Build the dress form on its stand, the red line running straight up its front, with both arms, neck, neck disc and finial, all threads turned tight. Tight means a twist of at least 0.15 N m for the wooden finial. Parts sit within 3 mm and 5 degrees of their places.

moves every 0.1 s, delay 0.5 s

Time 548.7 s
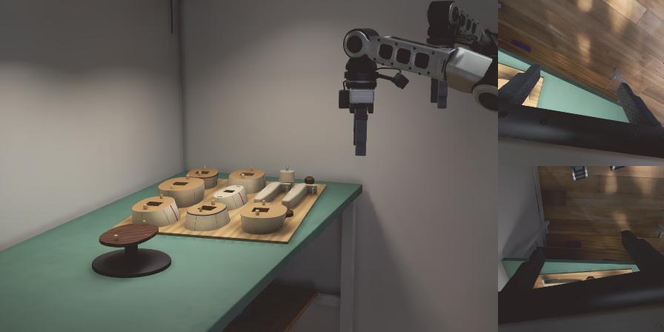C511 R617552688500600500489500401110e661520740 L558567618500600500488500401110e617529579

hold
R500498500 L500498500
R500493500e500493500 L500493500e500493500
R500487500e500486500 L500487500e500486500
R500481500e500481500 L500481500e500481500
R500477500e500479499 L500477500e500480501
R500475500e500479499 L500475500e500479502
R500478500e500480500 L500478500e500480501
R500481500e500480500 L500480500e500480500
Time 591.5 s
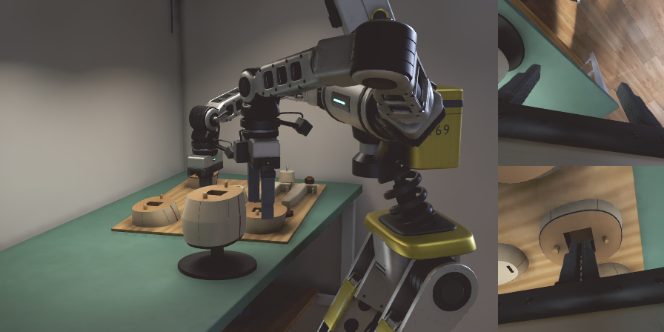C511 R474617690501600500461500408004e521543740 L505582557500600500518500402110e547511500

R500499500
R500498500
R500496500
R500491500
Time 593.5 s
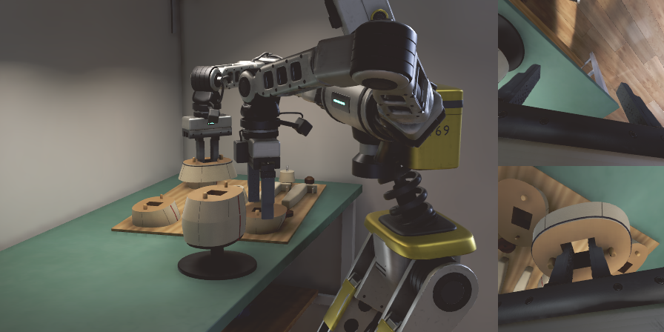C511 R476587672500600500405500467022e511533734 L505582557500600500518500402110e547511500

R504497469499536500500e482488477
R504499468499535500500e483487476
R504500468500535500500
R504500468500535500500
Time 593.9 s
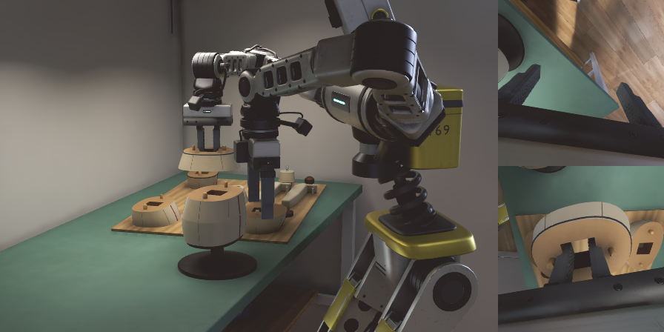C511 R477579661500600501402500520022e502528726 L505582557500600500518500402110e547511500

R504500468500535501500
R504500468500535501500
R504500468500536500500
R504500468499536500500e491487469
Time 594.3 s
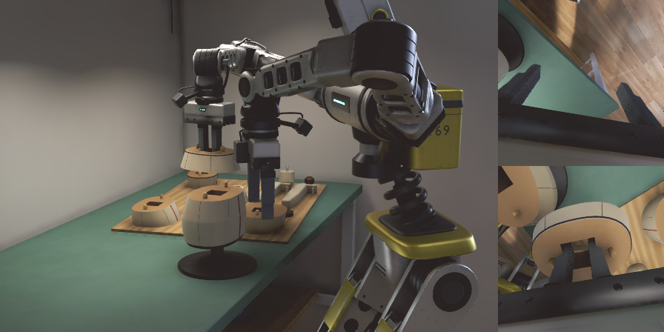C511 R479578647501600500426500567022e494523715 L505582557500600500518500402110e547511500

R504500468499535500500
R504500469500533500500
R503501472500530500500
R502502481500522500500
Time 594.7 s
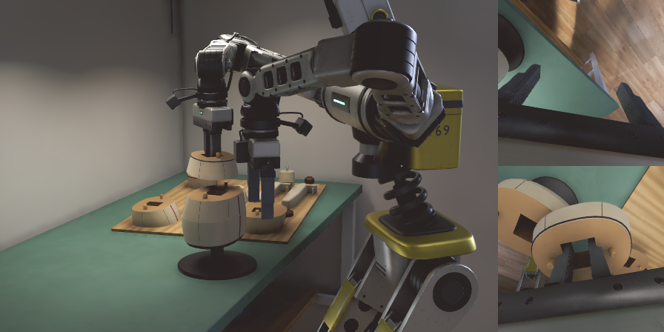C511 R481578633500600500470500596022e487519702 L505582557500600500518500402110e547511500

R502503489499513500500
R501502495499506500500
hold
hold
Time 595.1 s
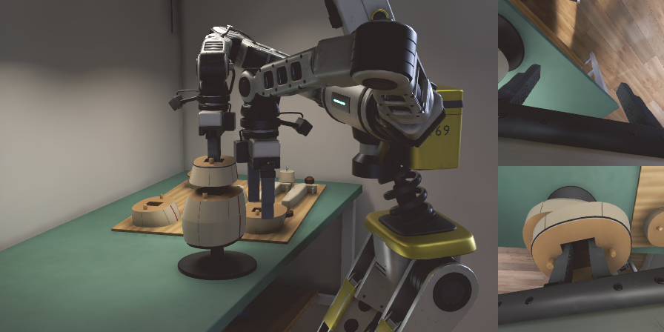C511 R483579619500600500522500598022e484515689 L505582557500600500518500402110e547511500

hold
hold
R500499500
hold
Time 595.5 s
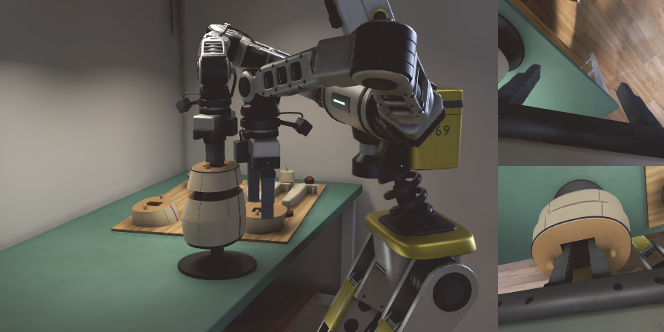C511 R483580614500600500539500592022e484515686 L505582557500600500518500402110e547511500

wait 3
R501502500
R501504500
R501504500
R500503500
R499503499
hold
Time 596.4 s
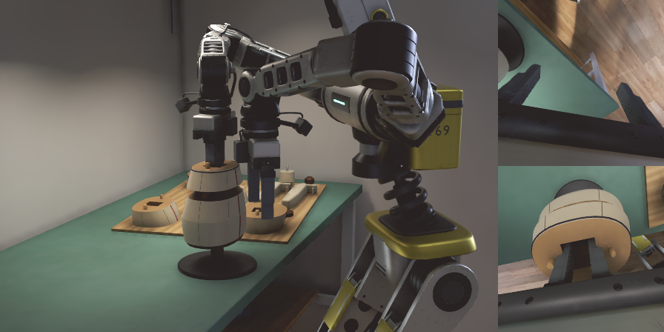C511 R483580614500600500538500592022e484515686 L505582557500600500518500402110e547511500

hold
R502501500
R502501501
hold
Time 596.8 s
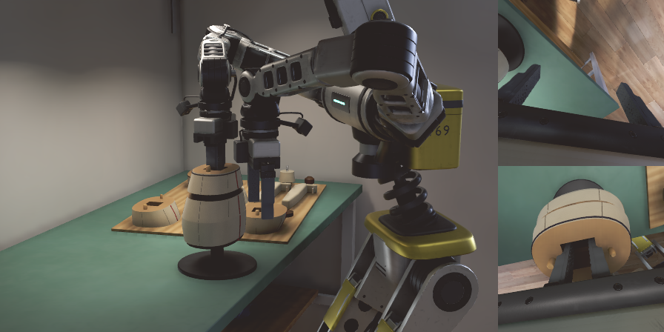C511 R483582614500600500538500592022e484516686 L505582557500600500518500402110e547511500

R499500501
R498501501
R499503500
R500505500
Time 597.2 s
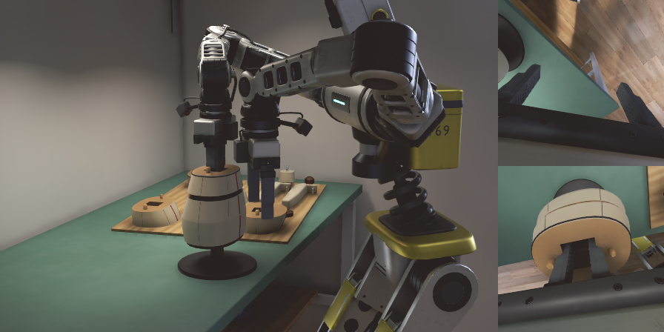C511 R483582614500600500538500592022e483516686 L505582557500600500518500402110e547511500

R500506500
R500505500
R500503499
hold
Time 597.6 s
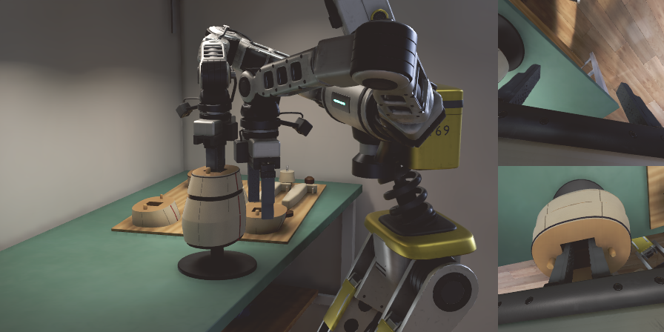C511 R483583614500600499538500592022e483516686 L505582557500600500518500402110e547511500

hold
hold
hold
R500502500500500500490
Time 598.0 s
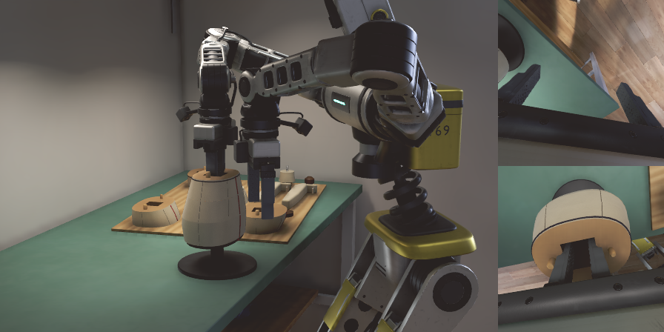C511 R483584614500600500538500592022e483517686 L505582557500600500518500402110e547511500

R500502500500500500490
R500502500500500500490
hold
hold
R500501499500500500493
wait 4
R500499500
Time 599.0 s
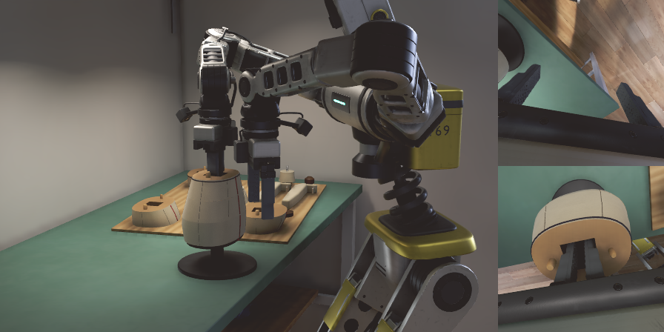C511 R483585614500600500538500592003e483517685 L505582557500600500518500402110e547512500

R500495500
R500491500
R500484501
R500477503
R499477513501499501500
R497482525
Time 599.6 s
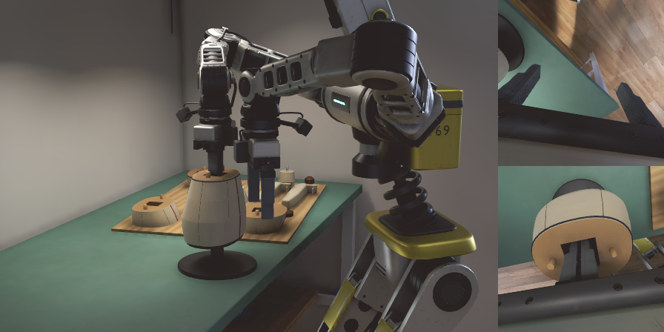C511 R483584614500600500538500592003e483517685 L505582557500600500518500402110e547511500

R495489539501498502500
R495496549501497503500
R495501553501498503500
R494503553501498503500e524509548
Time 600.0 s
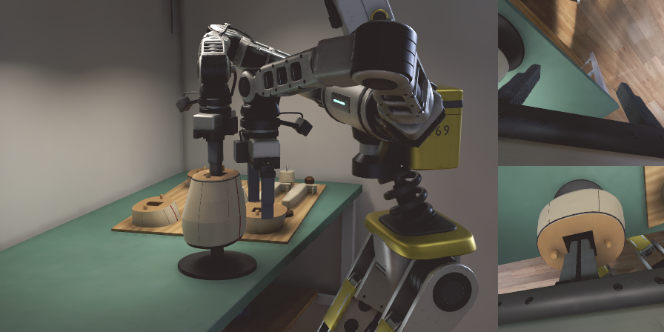C511 R483576615500600500538500592003e485513688 L505582557500600500518500402110e547511500

R493506553501498503500e527513546
R494509553502498503500e529517543
R495511553502498503500
R494511552501498503500
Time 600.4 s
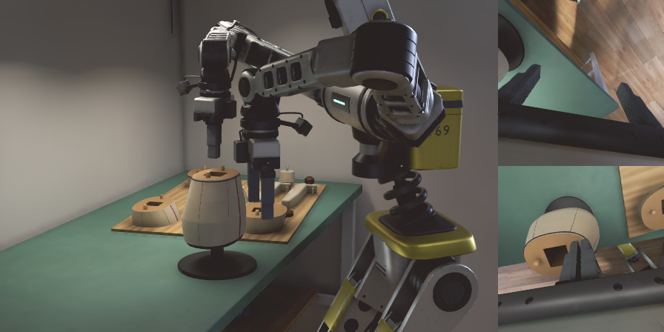C511 R481572633496600501535501594003e492515708 L505582557500600500518500402110e547512500

R494511552501498503500
R494511552501498503500
R494512552502497503500
R494512552502497503500
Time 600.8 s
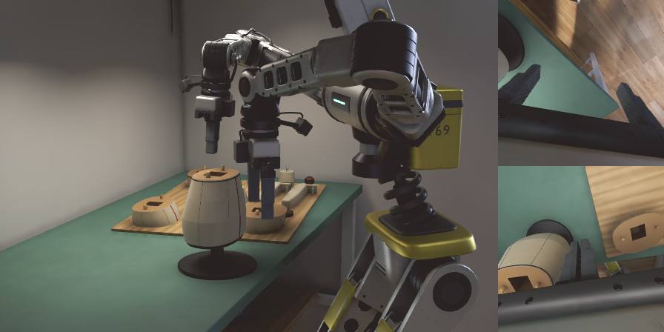C511 R479575657491600502532501595003e505522727 L505582557500600500518500402110e547512500

R494511553501498503500
R494511553501498503500
R494511552501498503500
R493511552501498504500e533518504
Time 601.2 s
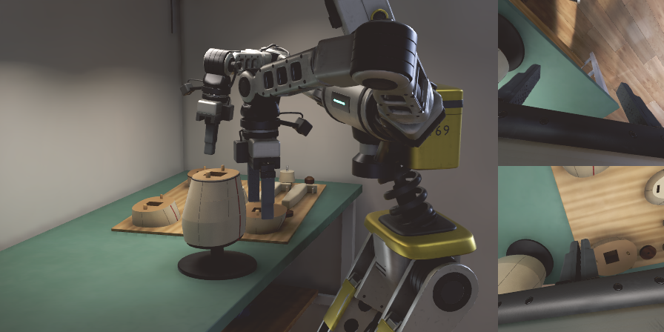C511 R476580680487599503529501596003e523534741 L505582557500600500518500402110e547511500

R493511552501498504500e529519502
R494511552502498503500
R494511552502497503500
R494511552501497503500
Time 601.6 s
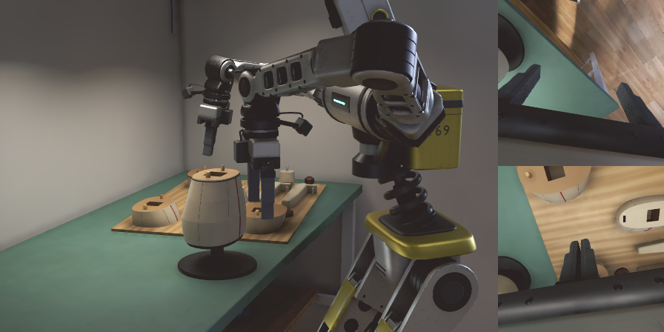C511 R474586704482598503525501597003e541544746 L505582557500600500518500402110e547511500

R494511552501498504500e511507499
R494511552501498504500e507506499
R494511552501498503500e502502500
R494511552501498503500e498500500
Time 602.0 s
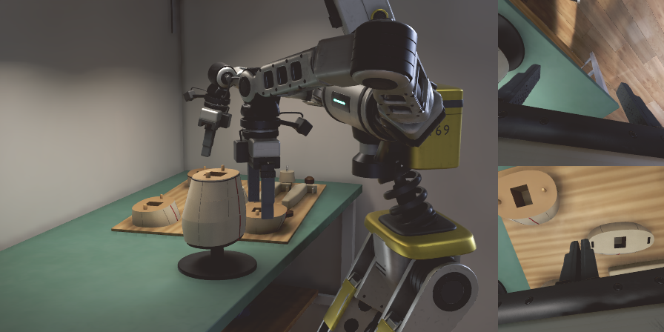C511 R471590724478597504523501597003e550549747 L505582557500600500518500402110e547511500

R493510552501497504500e495499500
R493510551502497504500e489496501
R493511551502498503500e483494501
R493511551501498503500e478492500
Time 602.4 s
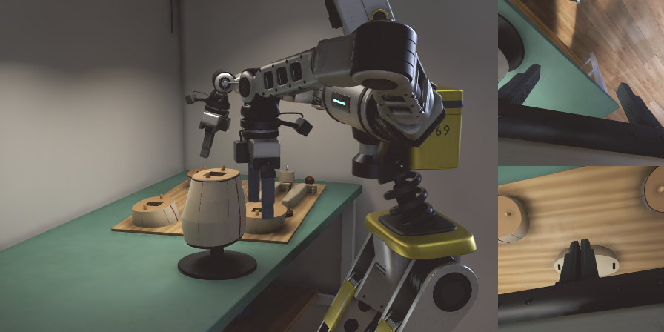C511 R468596750472596504519501598003e555552746 L505582557500600500518500402110e547512500

R493513547501498503500
R494516542501498503500
R495514530501499503500
R496511516
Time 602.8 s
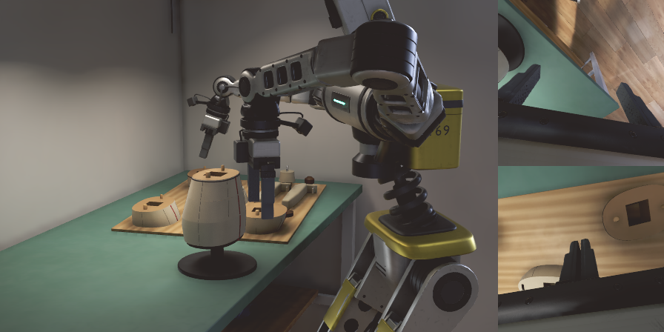C511 R466601773468595504515501599003e551550747 L505582557500600500518500402110e547512500

R498508506
hold
hold
hold
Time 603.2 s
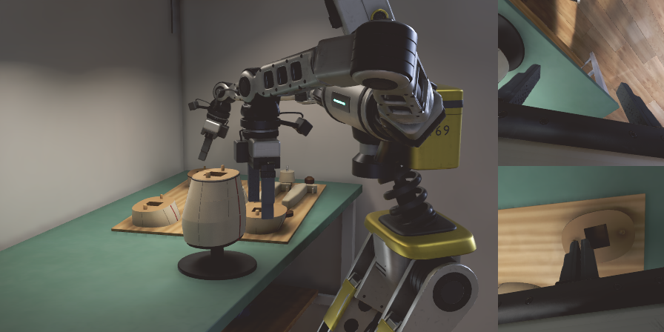C511 R464607793464593504512501599003e538545746 L505582557500600500518500402110e547511500

hold
R499500500
R499502500
R500507500
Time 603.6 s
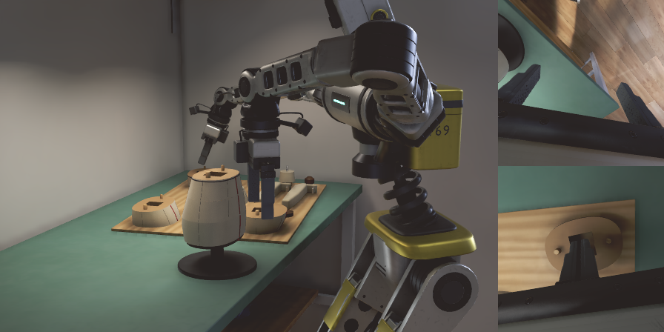C511 R463610796463593504512500599003e536543745 L505582557500600500518500402110e547511500

R500514500
R500521500
R500522500
R500518501
R500513500
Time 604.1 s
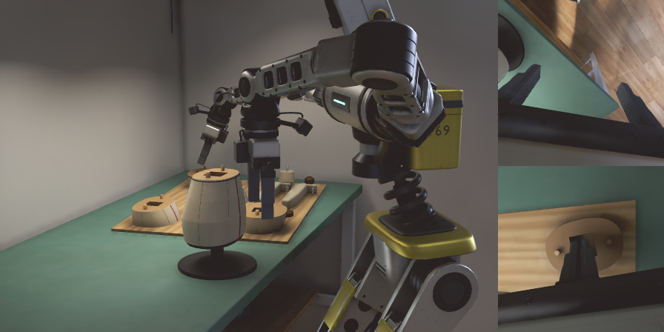C511 R463610796463593504512500599003e535543745 L505582557500600500518500402110e547511500

R500507500e497505498
R500502500500499500525e501504499
hold
R500499500
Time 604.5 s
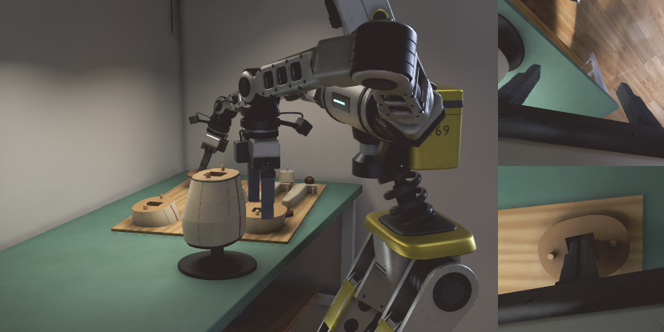C511 R463619796463593504512500599003e529543743 L505582557500600500518500402110e547511500

R500498500
R500496500
R500490500
R500480499
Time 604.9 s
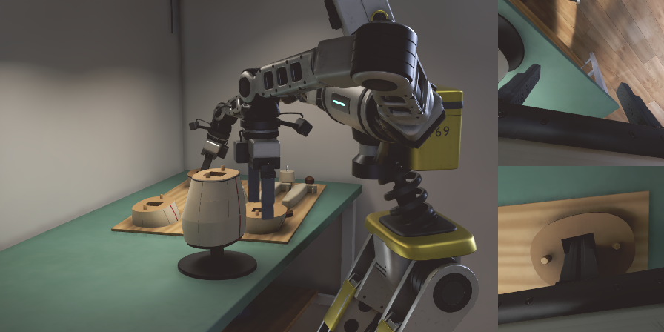C511 R463622796463593504511500599022e528544743 L505582557500600500518500402110e547512500

R500466498
R500458495e524499507
R502462485500501500500e528499506 Le499498501
R503469473500502500500e532500506
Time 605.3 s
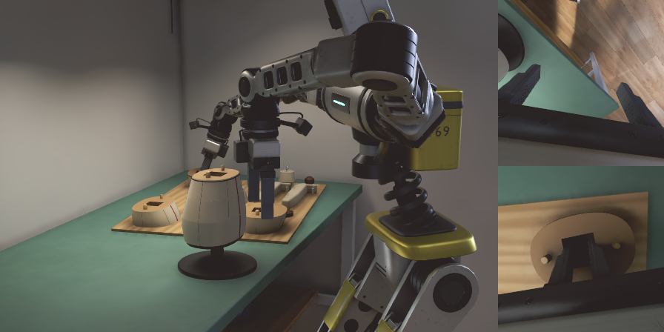C511 R463620796463593504511500599022e530544744 L505582557500600500518500402110e547512500

R504475461501502500500e535505504
R502480452501502501500
R502486448500502500500
R503488447499502500500
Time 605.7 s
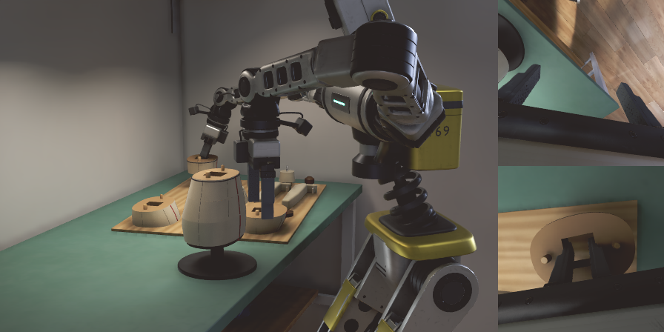C511 R463605794462593504512501599022e540543746 L505582557500600500518500402110e547511500

R503487447499502500500
R504487447499502500500e510504499
R503488447499502500500
R503488447499502500500
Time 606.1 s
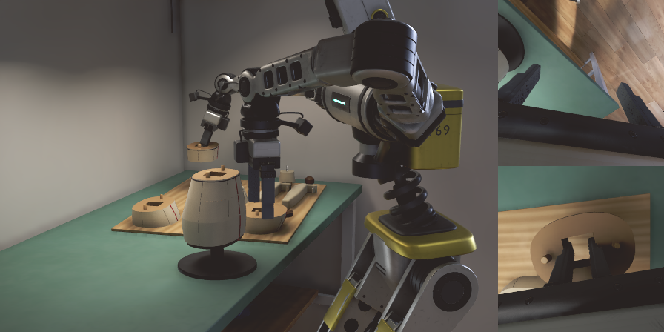C511 R465596776463593506515499599022e554545747 L505582557500600500518500402110e547511500

R503488446499502499500
R503488447499502499500
R504488447499502500500
R504487448499502500500e481499500
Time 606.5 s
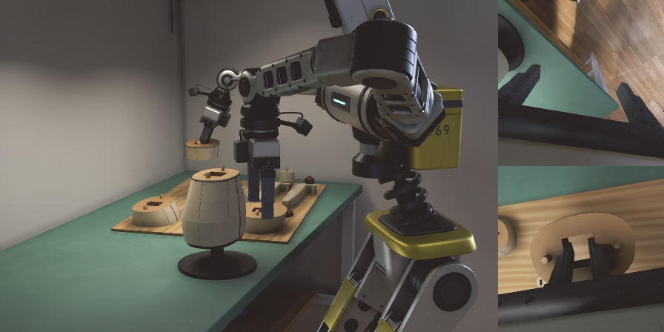C511 R466590753463592508519499598022e559546747 L505582557500600500518500402110e547511500

R504487448500502500500e474498500
R503487448500502500500e469494499
R503488448499502499500e463492496
R503487448499502500500
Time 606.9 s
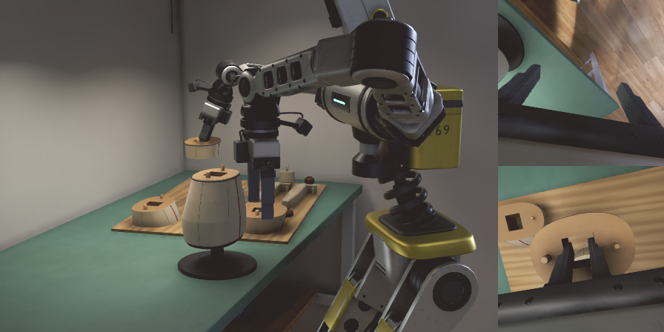C511 R468585730463593509522500598022e555544747 L505582557500600500518500402110e547511500

R504487448500502500500
R504487448499503500500
R504487449499503500500e451481479
R506488449
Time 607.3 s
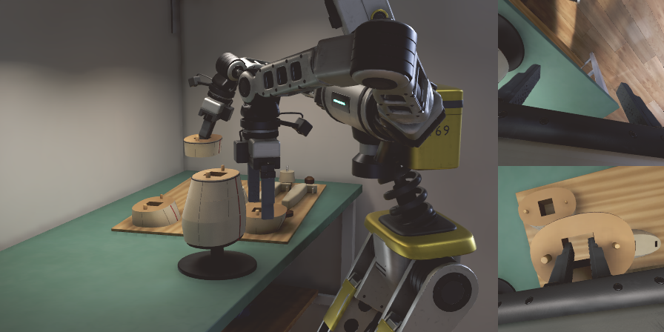C511 R469579707464593510525499597022e542542746 L505582557500600500518500402110e547511500

R507488449500502500500
R508489449500503500500
R508492448
R509496447499502500500e462479452
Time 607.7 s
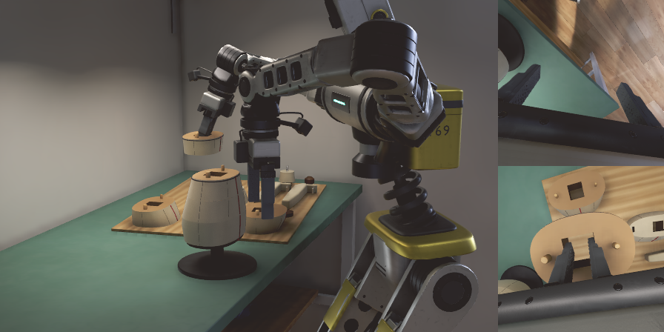C511 R471573684464593511529500596022e520535740 L505582557500600500518500402110e547511500

R509499447499503499500e468477449
R509499447e475475446
R509500447500502500500e479480444
R509500448e483487443
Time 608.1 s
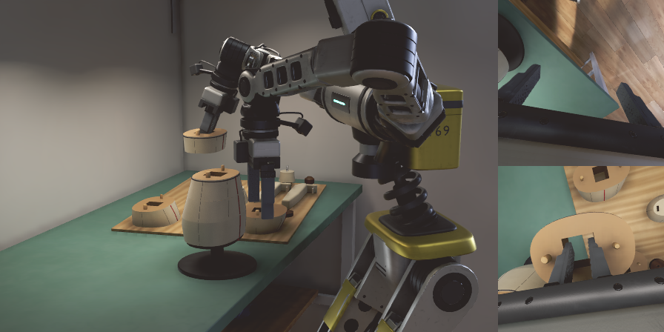C511 R474568661464592513532500595022e499526723 L505582557500600500518500402110e547511500

R509500451499502500500e489490446
R508501457499502500500
R505502470
R503502483
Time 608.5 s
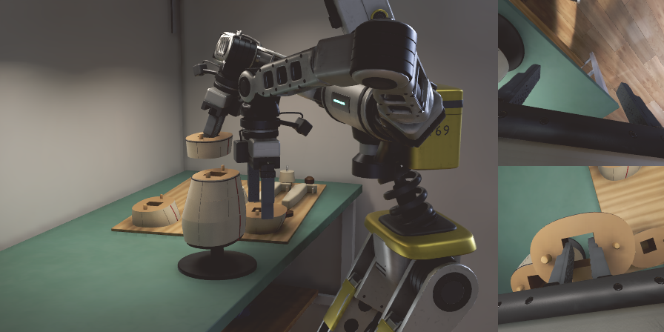C511 R478568638465593513535500594022e487516699 L505582557500600500518500402110e547511500

R501501493
R500500498500500500500
R500500500
hold
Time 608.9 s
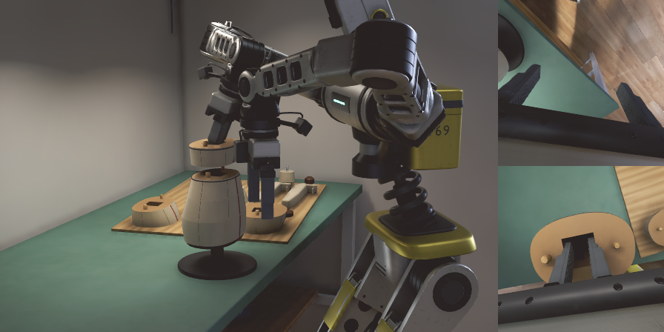C511 R482568618466593515538500592022e483513679 L505582557500600500518500402110e547511500

hold
R500502500
R500503500
R500504500
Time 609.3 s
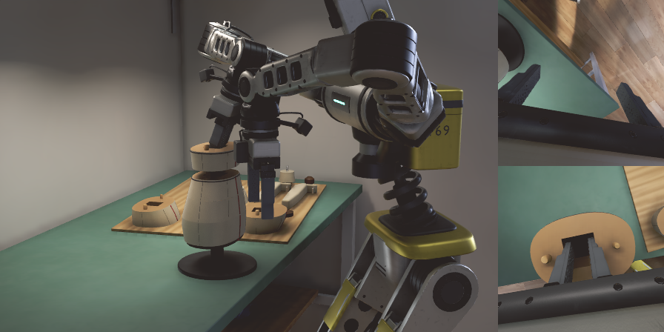C511 R482569615466593515538500592022e483513676 L505582557500600500518500402110e547511500

R500504500
hold
R499501499
R500501499
R501501500
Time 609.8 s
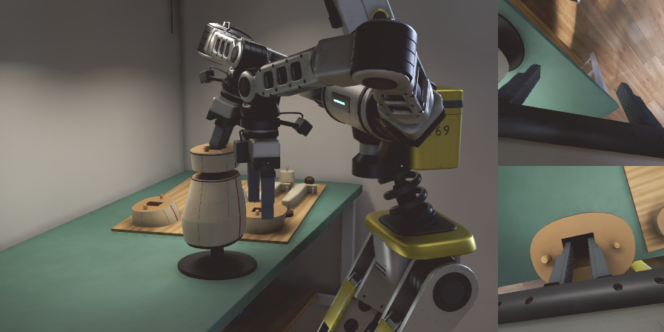C511 R482570615466593515538500592022e483514676 L505582557500600500518500402110e547511500

hold
R501500502499500500500
R500500502
R498501501
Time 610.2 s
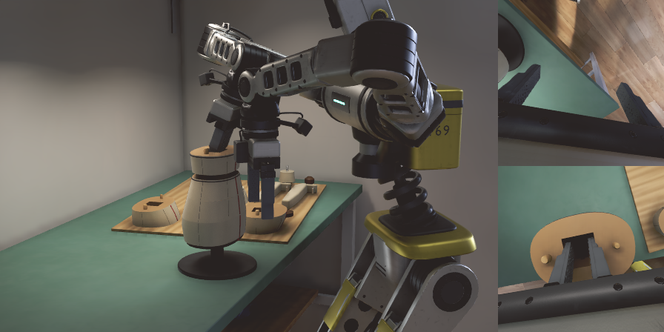C511 R482571615466593515538500592022e483514676 L505582557500600500518500402110e547511500

R499503500
R500505499
R500505499
R500505499
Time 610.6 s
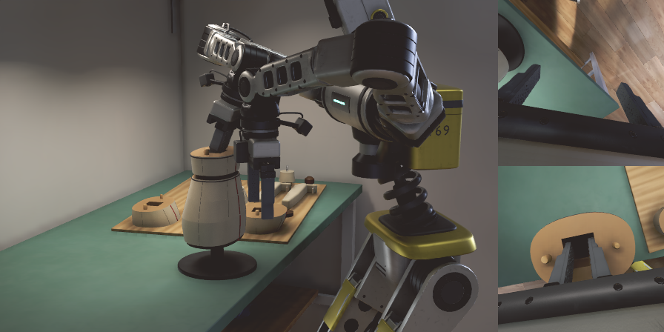C511 R482571615466593514538500592022e483515677 L505582557500600500518500402110e547511500

hold
R500503500
hold
hold
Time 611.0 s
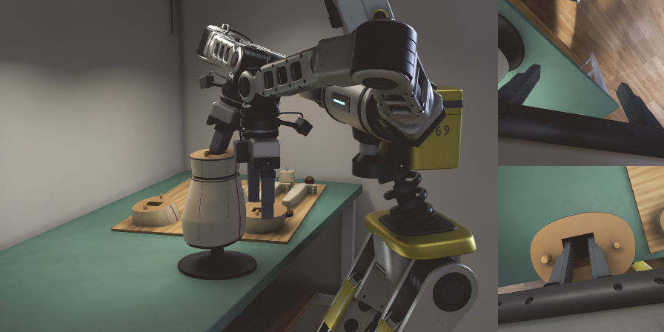C511 R482573615466593514538500592022e482516677 L505582557500600500518500402110e547511500

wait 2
R500503500500500500490
R500502500500500500490
R500502500500500500492
R501500500500500500495
hold
R500499500
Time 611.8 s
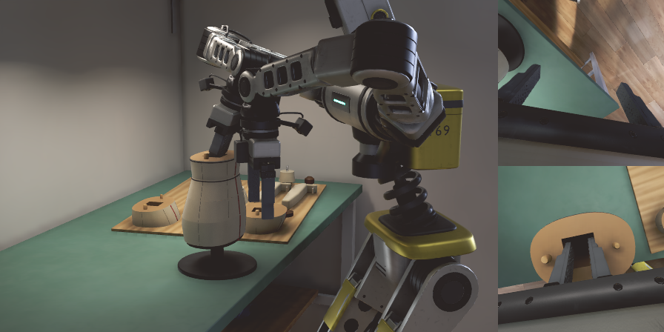C511 R482573615466593514538500592022e482516676 L505582557500600500518500402110e547511500

R499496500
R500492500
R500488500
R500481500
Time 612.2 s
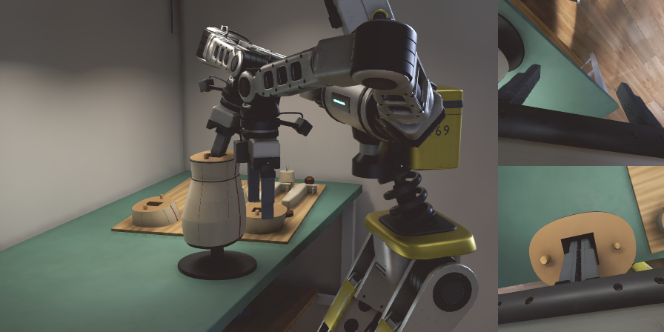C511 R482574615466593514538500592004e482516676 L505582557500600500518500402110e547511500

R500478500e508481503
R500482500e509480502
R500488500e506487502
hold
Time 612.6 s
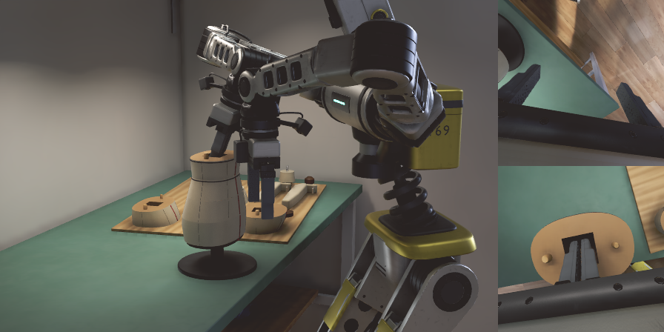C511 R482571615466593514538500592004e483515677 L505582557500600500518500402110e547511500

hold
hold
hold
hold
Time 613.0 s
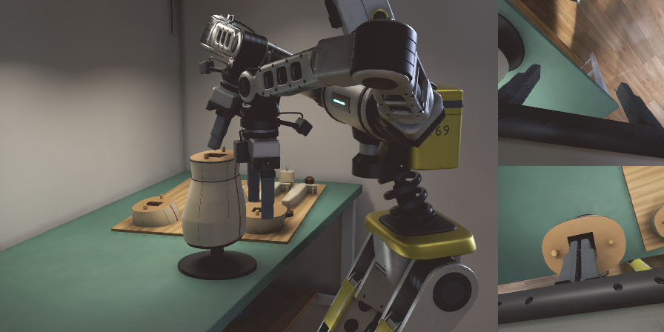C511 R482563615466593514538500592004e486508677 L505582557500600500518500402110e547511500

hold
B492500492
B478500478
B466501464
B461502459
L500500501 B467501466
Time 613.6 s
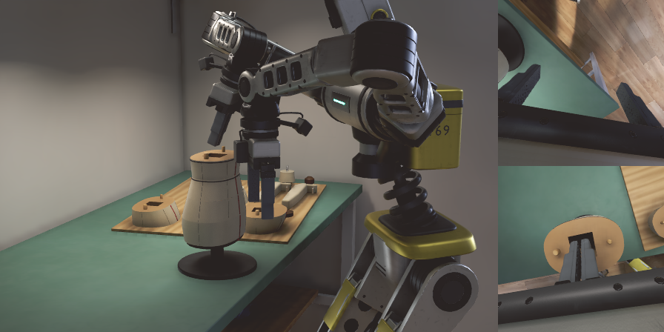C511 R482563615466593514538500592004e486508677 L505582557500600500518500402110e547511500

B482500482
L498501499 B496500493
B502500494
B503500493
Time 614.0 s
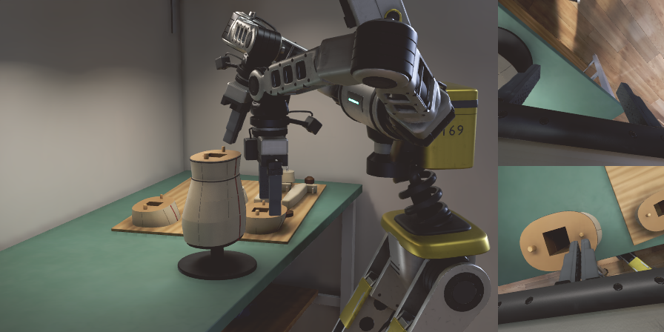C511 R492563624467593517545500589004e498508684 L511582564500600500510500401110e548511503

hold
hold
hold
hold
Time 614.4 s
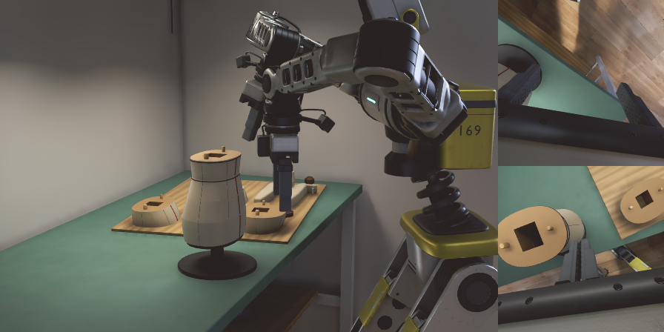C511 R499563629468593518550500587004e512507691 L515582569500600500505500400110e549511507

hold
hold
R501500506500499499500
R502500514499498498500
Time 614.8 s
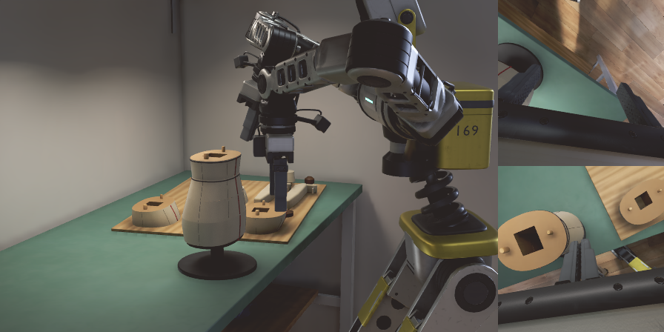C511 R499563630468593519551500586004e512508692 L514582569500600500504500400110e547511507

R504507525498496496500
R505515534497494494500
R506525537497493493500
R506533536497493492500
R506536535498493492500
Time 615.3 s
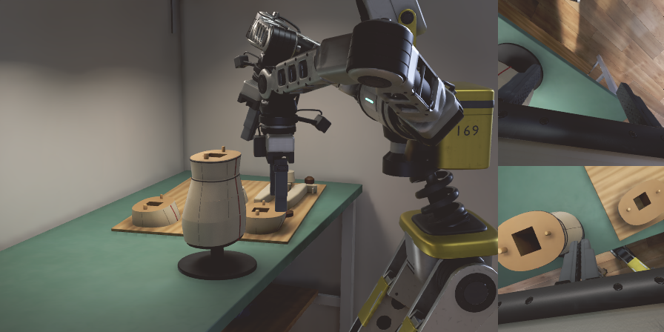C511 R499563632469593518550500587004e512508693 L514582569500600500504500400110e547511507

R506536535498493492500
R507537535497493492500
R507537535497493493500
R506536536498492493500
